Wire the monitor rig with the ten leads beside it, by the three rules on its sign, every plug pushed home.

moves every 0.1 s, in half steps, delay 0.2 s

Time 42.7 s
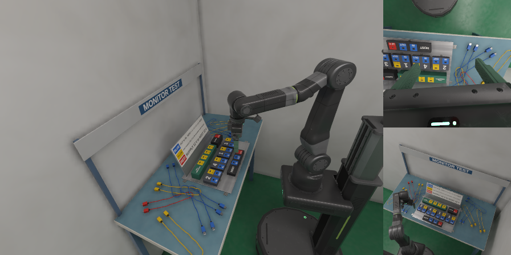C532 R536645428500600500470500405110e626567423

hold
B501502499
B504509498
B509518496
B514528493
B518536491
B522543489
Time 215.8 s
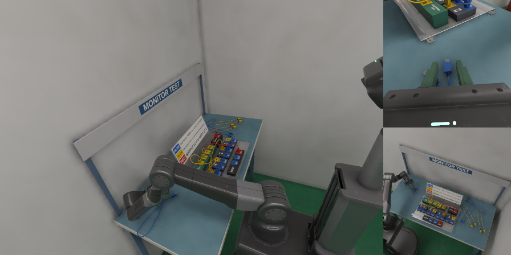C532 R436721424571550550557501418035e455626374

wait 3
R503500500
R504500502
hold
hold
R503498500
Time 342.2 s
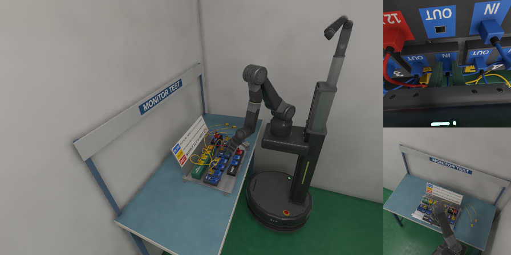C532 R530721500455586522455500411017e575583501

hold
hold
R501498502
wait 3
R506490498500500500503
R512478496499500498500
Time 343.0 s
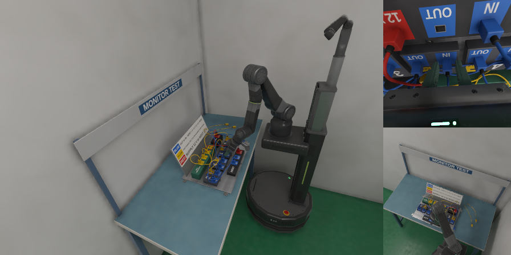C532 R530721500455587522455500411032e575583501

R520460493498500497500
R525450494497500492500
R522456496496500488500
R519470499494498485500
R513478501494500485500
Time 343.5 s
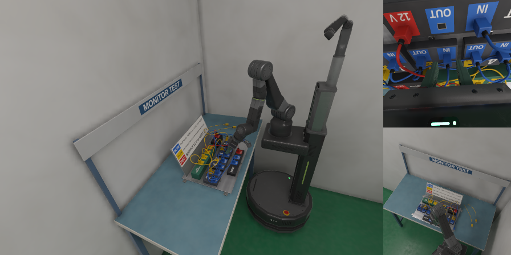C532 R534714498458588521455500411035e584577501

R511480502494500485500
R512480503493500483500
R515478504493500483500
R518476504490500480500
R521472505488500477500
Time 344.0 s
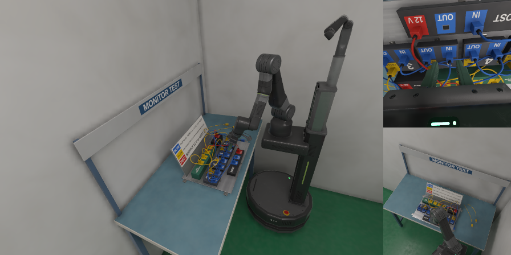C532 R537707498471594515456500410035e594571503

R524466510486498471500
R530458515484498464500
R537444525480498455500
R544432535477498448500
R548422549475498444500
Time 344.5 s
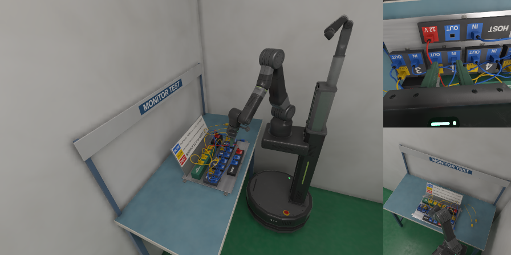C532 R543699500494600504457500410035e600566511

R553416563474498443500
R554412579476498446500
R555412591481498452500
R554418599484498460500
R551424601487498468500
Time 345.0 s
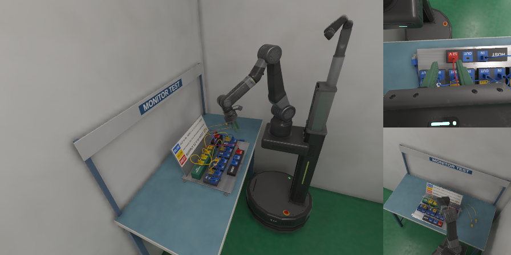C532 R554681511536592483459500409035e601563525

R546432598493500480500
R540444590499500488500
R532460568
R521476546
R513486528
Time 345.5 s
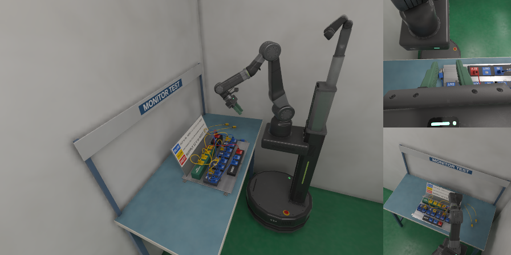C532 R567659538559576473459499409035e606561535

R507492517
R504496509
hold
hold
hold
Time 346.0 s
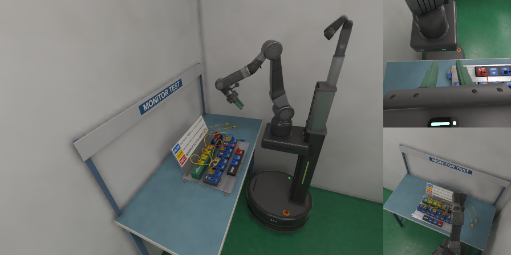C532 R570655545560575473460500409035e609561537

hold
hold
R502500499
hold
hold
R503500500
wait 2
R502508499e500508500
R502520499e500522500
R501534502e500536500
R501546502e498542501
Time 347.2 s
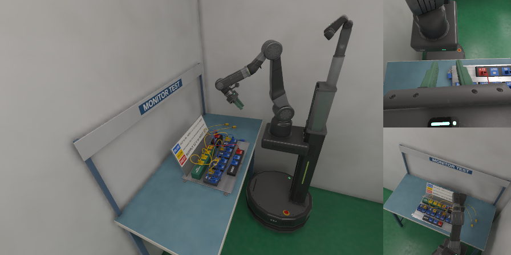C532 R570656545560575474460500408035e608561537

R503552500e496544501
R502550499e496544501
R500544500e500544500
R500542500e500544500
R503540500e503542500
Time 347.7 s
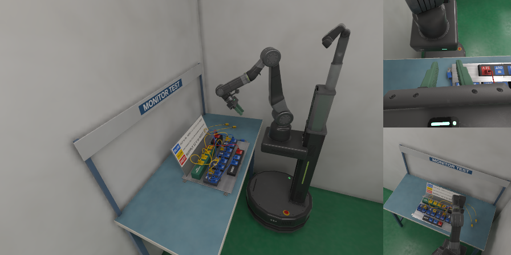C532 R570668545560575474460500408035e607572537

R503540500e502542499
R503542500e500542500
R500540500e500542500
R500536500e503542500
R502528499e509540499
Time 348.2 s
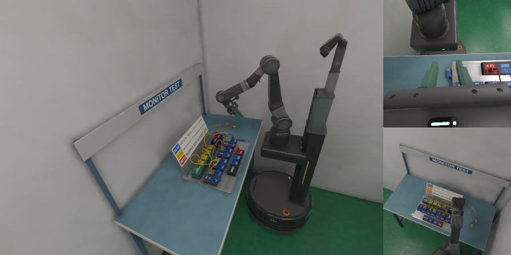C532 R570680545560575474460500408035e608583537

R503516500e507524500
hold
hold
hold
hold
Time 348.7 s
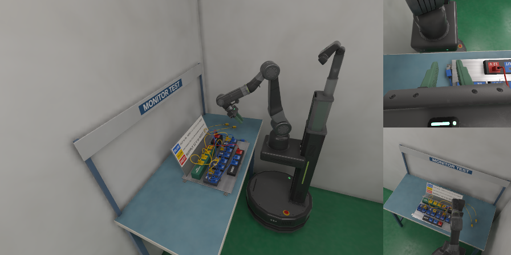C532 R570686545560575474460500408035e609591537

R502516499
R500538500
R499568498
R499594498
R499606498
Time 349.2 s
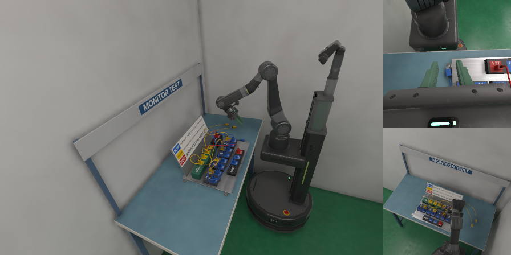C532 R570691545560575474460500408035e606592537

R500604500
R501586502500498503500
R501566502
R500540500
R502518499
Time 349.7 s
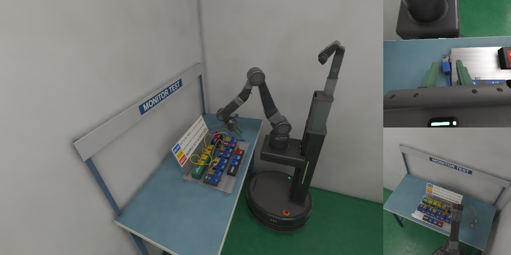C532 R569715545561575474460500408035e588599539

R503506500
hold
hold
hold
R502506503500490500488
R503514505502482499500
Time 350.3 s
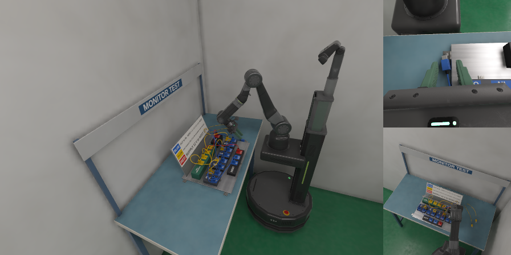C532 R569721545560575474460500408035e584601539

R508518501502486499500
R512518499501494502500
R516524496
R518528494
R516526496
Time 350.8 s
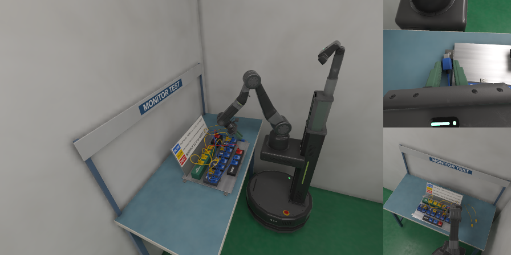C532 R570724546562576480469500405023e582602538

R514518500500500497477
R512514499
R509518496
hold
hold
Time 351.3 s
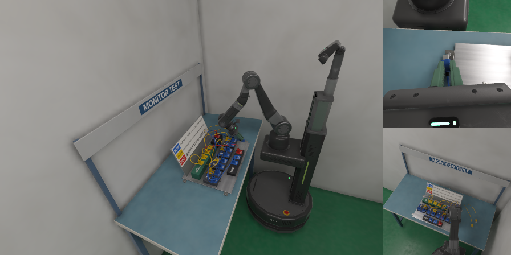C532 R571727545562576480469500405010e580603538

hold
hold
hold
hold
hold
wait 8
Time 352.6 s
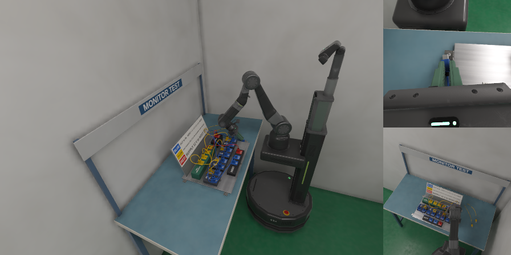C532 R571727545562576480469500405009e580603538

hold
hold
hold
hold
hold
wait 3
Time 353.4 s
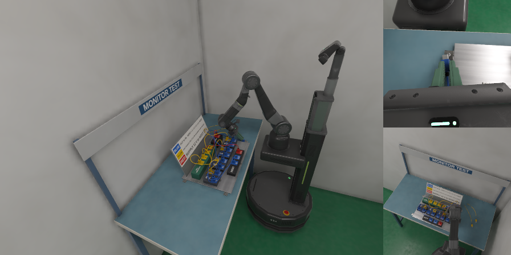C532 R571727545562576480469500405009e580603538

hold
hold
hold
hold
hold
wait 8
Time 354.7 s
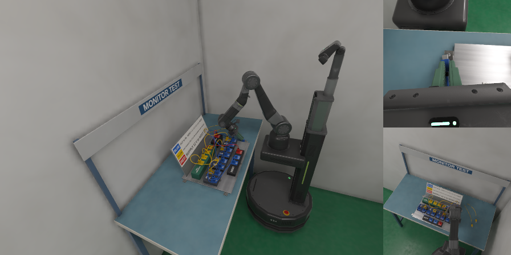C532 R571727545562576480469500405008e580603538

hold
hold
hold
hold
hold
hold
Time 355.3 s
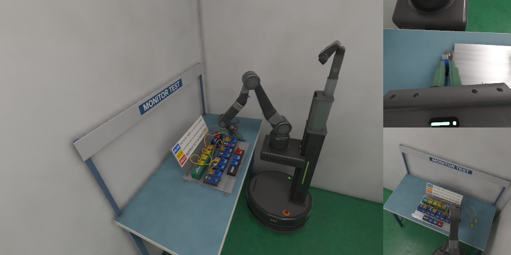C532 R571727545562576480469500405007e580603538

hold
hold
hold
hold
hold
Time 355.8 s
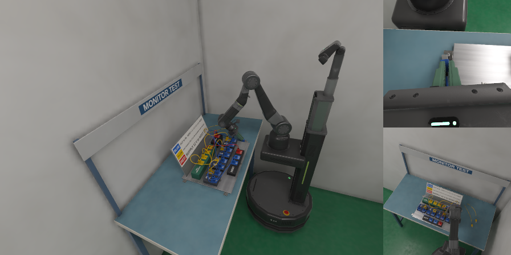C532 R571727544562576479469500405006e580603538

hold
hold
R501500502500500500500
hold
hold
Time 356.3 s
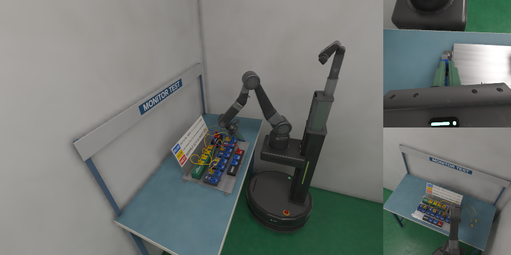C532 R571726544562575479469500405003e580603538

hold
hold
R503500500
hold
hold
hold
R503500500500500500534
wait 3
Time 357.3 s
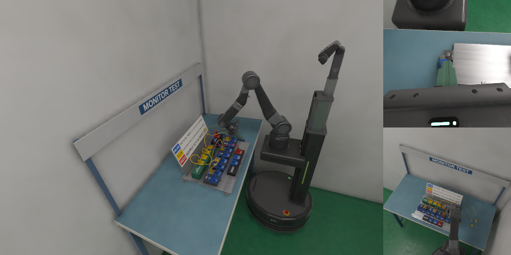C532 R571726544562575479468500405000e580603538

hold
hold
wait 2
R506504501
R510506503503498500500
R505492507
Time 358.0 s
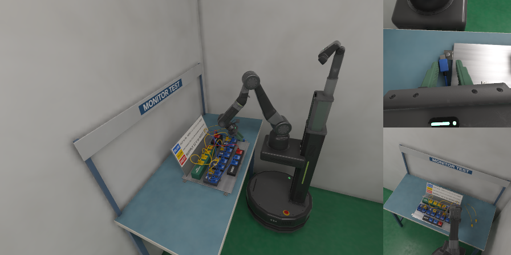C532 R571726544562575479468500405034e580603538

R500478507502498499500
R499478506
R500484503500498500500
R498492501
R500496500
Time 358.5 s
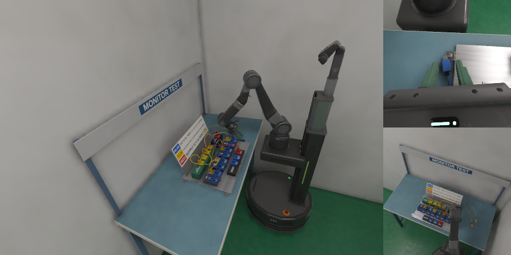C532 R571724546563575481470501405034e582602538

hold
hold
R497484500500508500513
R493468500499518498500
R495468503499532498500
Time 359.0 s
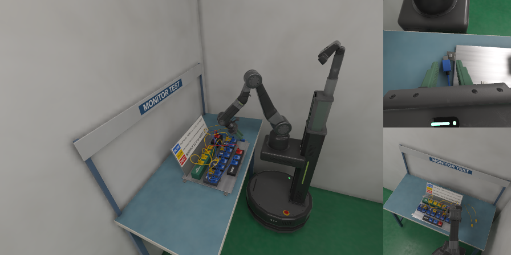C532 R571722546563575481470501405034e583602537

R501480504498544497500
R501492504495550496500
R499500506495548496500
R499506506498536497500
R501508504499522498500
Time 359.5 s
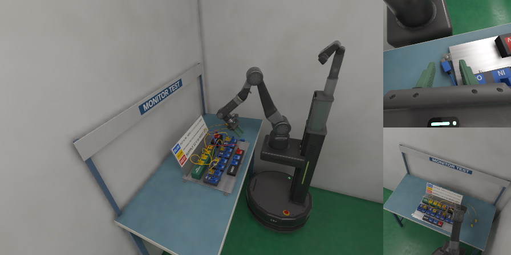C532 R570717547554573458439500421047e588600544

hold
R502502499500502500500
R502500499
hold
R503498500500500500489
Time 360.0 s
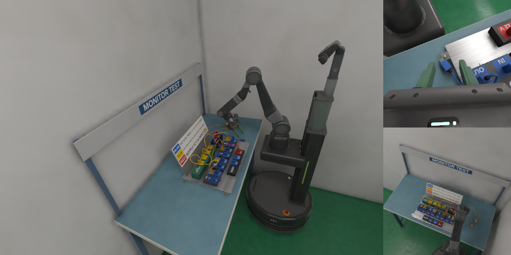C532 R569718547548572450428500430047e588600548

hold
hold
hold
R502502499
R506514495
R513528493
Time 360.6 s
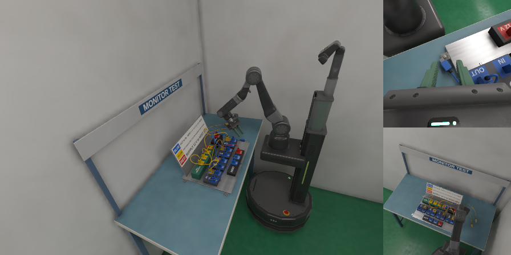C532 R569718547548572450428500430036e588600548

R516540491
R519546492
R513538493
R508524497
R503510498
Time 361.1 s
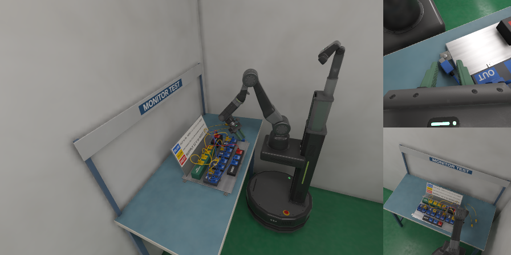C532 R572726546548572450428500430036e583603549

R503506498500500500464
hold
hold
hold
R506506501
